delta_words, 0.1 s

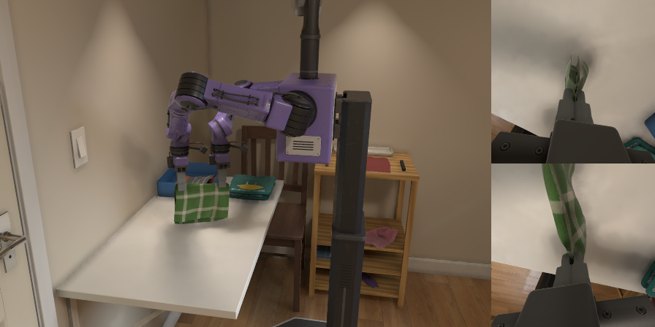R -89 581 1561, 2 100 -4, -23 4 97, 4. L -234 580 1525, 1 100 -3, -22 3 97, 5. Base. Camera 1526, 0 31 95, 100 0 0

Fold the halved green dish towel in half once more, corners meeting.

R right 12 up 3 away 12 tipnear 1 ccw 11 open 1 L right 21 up 3 near 14 tipnear 1 ccw 11 close 2 B500500500
